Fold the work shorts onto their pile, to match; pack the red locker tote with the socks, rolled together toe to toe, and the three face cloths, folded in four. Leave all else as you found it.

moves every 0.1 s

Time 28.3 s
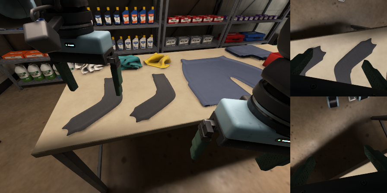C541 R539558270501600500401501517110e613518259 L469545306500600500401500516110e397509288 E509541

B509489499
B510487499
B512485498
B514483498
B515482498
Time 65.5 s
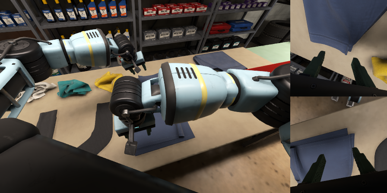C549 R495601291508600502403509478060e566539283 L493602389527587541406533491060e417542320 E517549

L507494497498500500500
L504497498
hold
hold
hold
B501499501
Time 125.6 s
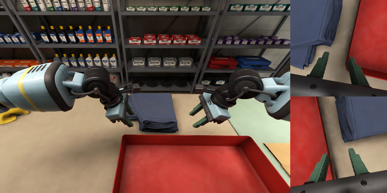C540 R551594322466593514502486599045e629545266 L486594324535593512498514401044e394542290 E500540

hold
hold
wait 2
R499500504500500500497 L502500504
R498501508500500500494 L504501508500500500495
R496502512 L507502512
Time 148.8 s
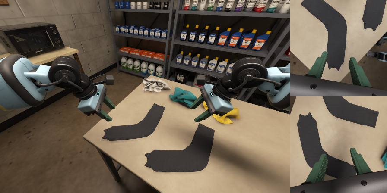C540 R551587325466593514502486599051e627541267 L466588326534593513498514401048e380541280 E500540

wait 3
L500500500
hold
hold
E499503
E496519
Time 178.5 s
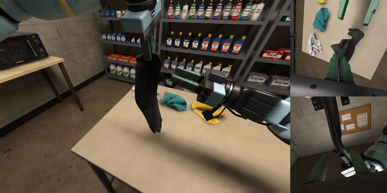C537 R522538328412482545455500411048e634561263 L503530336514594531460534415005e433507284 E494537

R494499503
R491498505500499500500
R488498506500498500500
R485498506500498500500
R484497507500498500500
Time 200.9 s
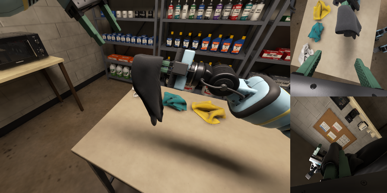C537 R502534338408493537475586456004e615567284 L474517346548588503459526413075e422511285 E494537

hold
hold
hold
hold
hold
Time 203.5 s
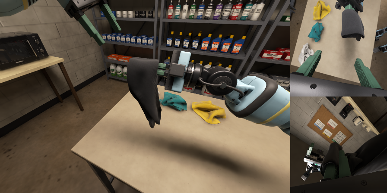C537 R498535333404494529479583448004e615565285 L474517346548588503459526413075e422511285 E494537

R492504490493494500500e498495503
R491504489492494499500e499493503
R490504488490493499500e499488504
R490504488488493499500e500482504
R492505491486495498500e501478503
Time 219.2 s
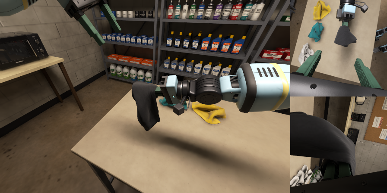C537 R500563341412528537462410477004e613527285 L474517346548588503459526413075e422511285 E494537

R501500500483505507500e501504500
R501500500479507509500
R500499501477508510500
R500503500476508509500
R500499500477508510500
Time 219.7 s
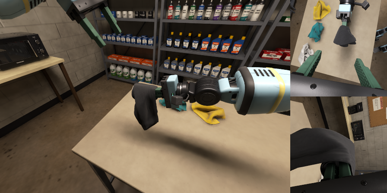C537 R500565342412528538476404514004e614531286 L474519346548588503459526413075e421512285 E494537

R500499499477508510500
R500500499477508509500
R499500500477508509500e499498500
R499500500477508510500e504514501 Le501502500
R500500500476508510500e505517500
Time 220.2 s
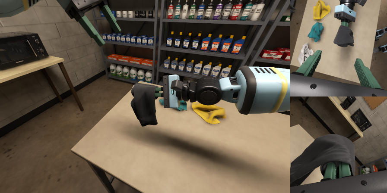C537 R500563341411527537500419559004e614530285 L474517346548588503459526413075e422511285 E494537

R501498500477508510500
R500500499477508509500
R499499500477508509500
R499500500476508509500
R500501500476508509500
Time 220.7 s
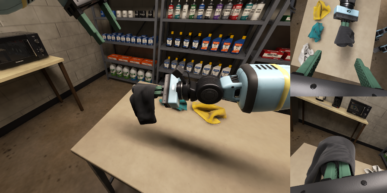C537 R500563341412528538519449584004e613527285 L474516345548588503459526413075e422510284 E494537

R500500500476507510500
R500500499477507510500
R501501500477508510500
R500499499477508509500
R499499500476507509500
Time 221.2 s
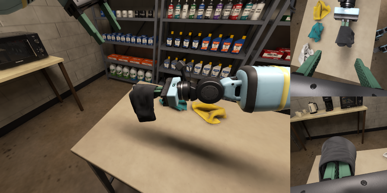C537 R500563340412528537538498592004e614527285 L474516345548588503459526413075e422511284 E494537

R500500500476507509500
R501501500477507510500
R500500500477508510500
R499500500477508509500
R499499499477507509500
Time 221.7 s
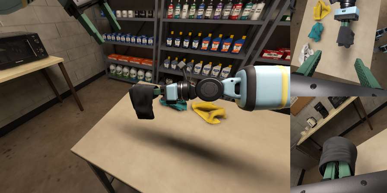C537 R500563341411527538546539580004e613527285 L474516345548588503459526413075e422511284 E494537

R500500500477507509500
R501500500478507509500
R500499500481506508500
R500499500485505506500
R500500500489503504500
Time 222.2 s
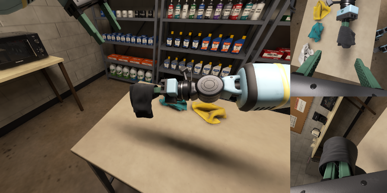C537 R500563341411527538545572552004e614527285 L474516345548588503459526413075e422511284 E494537

R500500500494502502500
R500500500
hold
hold
hold
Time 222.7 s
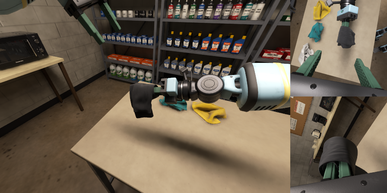C537 R500563341412528538544575550004e614527285 L474516345548588503459526413075e422511284 E494537

hold
hold
hold
hold
hold
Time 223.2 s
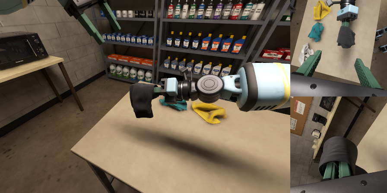C537 R500563341412528538544574550004e614527285 L474516345548588503459526413075e422511284 E494537

hold
hold
hold
hold
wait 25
L501505499502499500500
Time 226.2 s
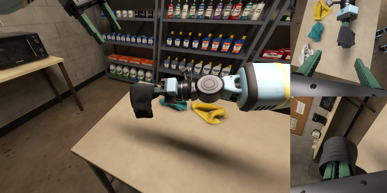C537 R500563341412528538544574550004e613527285 L474516345548588503459526413075e422511284 E494537

L501510497503498499503
L501516494504497499500
L502520492505496499503
L503524491507495499500
L504525491507495498503
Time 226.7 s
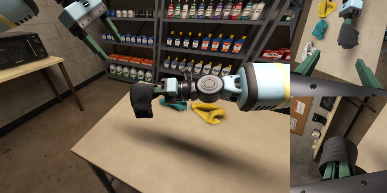C537 R500563341412528538544574550004e614527285 L476527342549586516466536413083e407519283 E494537

L505525491507495498500
L505524492508495498500
L505523493508495499500
L505522494507495499505
L505521494507495498500
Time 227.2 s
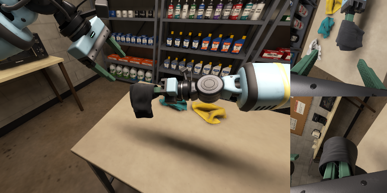C537 R500563341412528538544574550004e614527285 L478538338549582531474547416088e395527280 E494537

L505521494507495498500
L505519495508494499500e488505493
L505518495508494499505
L505516495508495498500
L505518496507495498500
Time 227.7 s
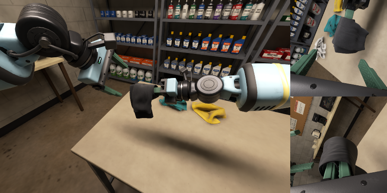C537 R500563341412528538544574550004e613527285 L481550335548573549485561422093e388532277 E494537

L505515497507495499500
L506515496507495499500
L510513498505497499500
L513512501502499500503
L518511507
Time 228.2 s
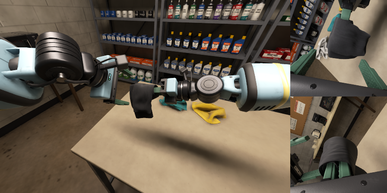C537 R500563341412528538545574550004e614527285 L486557335546568557490568427096e389535278 E494537

L521512511
L520513513
L516513513
L513515513
L511515513
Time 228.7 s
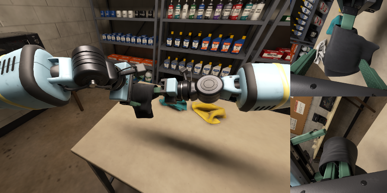C537 R500563341412528538545574550004e613527285 L495564341545568557490568427096e398539284 E494537

L509514512
L507512510500499499500
L504510508
L502507506
L502504503
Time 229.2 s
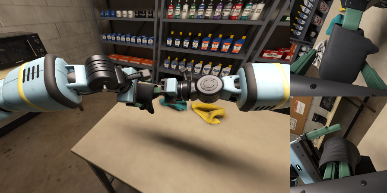C537 R500563341412528538545574550004e614527285 L498570346545568557491568427096e402542286 E494537

L501501501
hold
hold
hold
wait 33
L500500500500500500497
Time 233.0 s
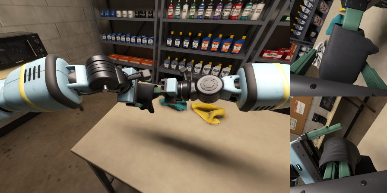C537 R500563341412528538545574550004e613527285 L498570346545568557491568427096e402543287 E494537

hold
L500500500500500500497
hold
L500500500500500500497
hold
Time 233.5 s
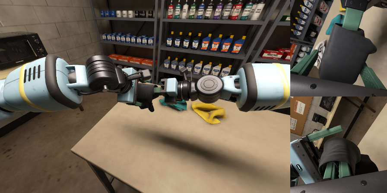C537 R500563341412528538545574550004e613527285 L498570346545568557491568427087e402543287 E494537

L500500500500500500497
hold
L500500500500500500497
hold
L500500500500500500497
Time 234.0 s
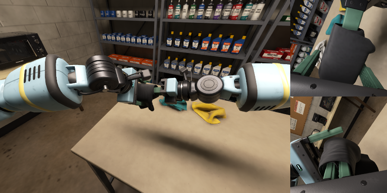C537 R500563341412528538544574550004e613527285 L498570346545568557491568427079e402543287 E494537

hold
L500500500500500500497
hold
L500500500500500500497
hold
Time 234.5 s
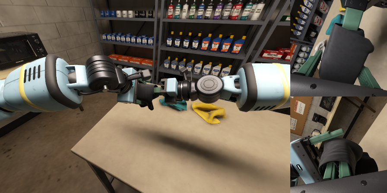C537 R500563341412528538544574550004e613527285 L498570346545568557491568427073e402543287 E494537

L500500500500500500497
hold
L500500500500500500497
hold
L500500500500500500497
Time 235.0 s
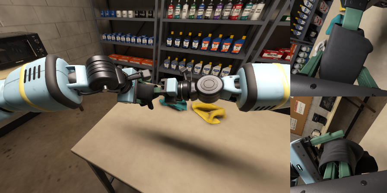C537 R500563341412528538544574550004e613527285 L498570346545568557491568427064e402543287 E494537

hold
L500499500500500500497
hold
L500499500500500500497
hold
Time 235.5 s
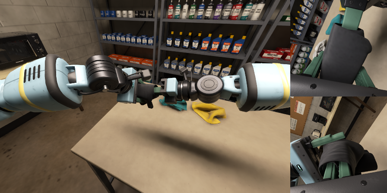C537 R500563341412528538544574550004e614527285 L498570346545568557491568427058e402543287 E494537

L500500500500500500497
hold
L500500500500500500497
hold
L500499501500500500497
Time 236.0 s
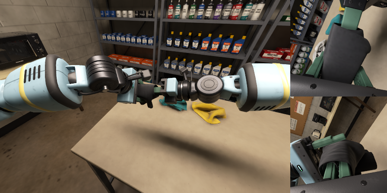C537 R500563341412527538544575550004e614527285 L498570346545568557490568427050e402543287 E494537

hold
L500499500500500500497
L500499500
hold
L500499501500500500497
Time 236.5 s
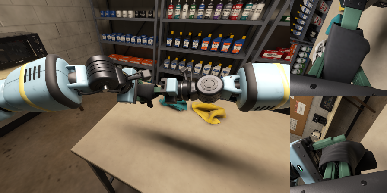C537 R500563341412527538544575550004e614527285 L498570346545568557490568427046e402543287 E494537

hold
L500499500500500500497
hold
L500499501500500499497
L500499501
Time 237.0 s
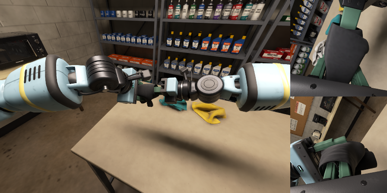C537 R500563341412527538544575550004e614527285 L499570346546568557490568427042e402543287 E494537

L500499501500500500497
hold
L500499501500500500497
hold
L500499501500500500497
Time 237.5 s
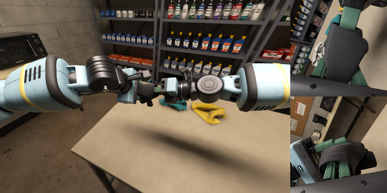C537 R500562341412527538544575550004e614527285 L499570346546568557490568427039e402543287 E494537

hold
hold
hold
L500498500500499500497
hold
L500499501500500500497
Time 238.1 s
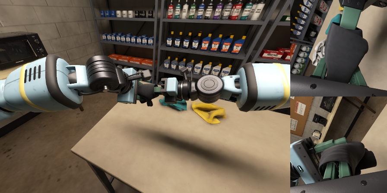C537 R500562341412527538544575550004e614527285 L498570346545568557490568427037e402543287 E494537

L500499501
hold
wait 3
R499502498499499500510
R499502498499499500503
R499502499500499499504 L500499501500500499497
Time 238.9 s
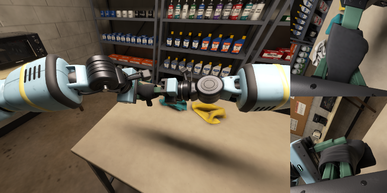C537 R500563341411527538544575549006e614528285 L498570346545568557490568427035e402543287 E494537

L501499500
R499501499 L501499500500500500497
hold
L501499500500500500497
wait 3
L501499500500500499497
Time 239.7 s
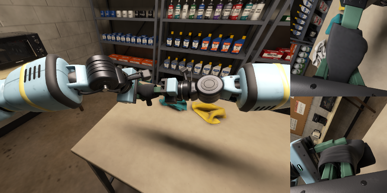C537 R500563341412527538544574550009e614528285 L498570346545568557490568427031e402543287 E494537

hold
L501499500500500499497
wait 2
R501501498
R503500498
R505499497 L501499500501500500497
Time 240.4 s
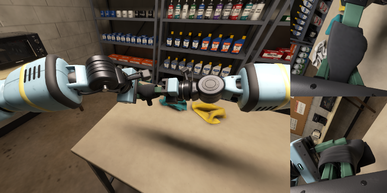C537 R501563341412527538544574550010e614528284 L498570346546568557490568427028e402543287 E494537

R508498496
R510497495 L500500500500500500497
R511497495
R511496495 L499500500500499500497
R511496496
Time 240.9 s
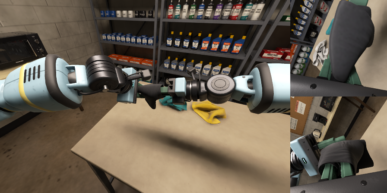C537 R506561338411528537544574550010e619527280 L498570346545568558491568427023e402543287 E494537

R511496496 L500500500500500500497
R511497496
R511496496 L501500500500500500497
R510496496
R510497496 L500500500500500500497
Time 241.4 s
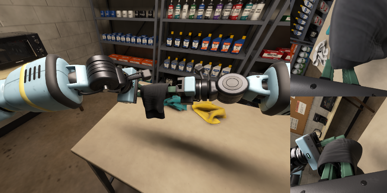C537 R512559336411528537544575550010e623527275 L499570346545568558491568427014e402543287 E494537

R510497496 Le499497499
L500501500500500500497
R502499499 L500500500
L500501500499500500497
hold
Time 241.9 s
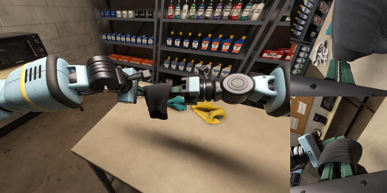C537 R514559335411528537544574550010e625527273 L499570346545568558491568427005e402542287 E494537

L500500500500500500497
hold
hold
L500500500
hold
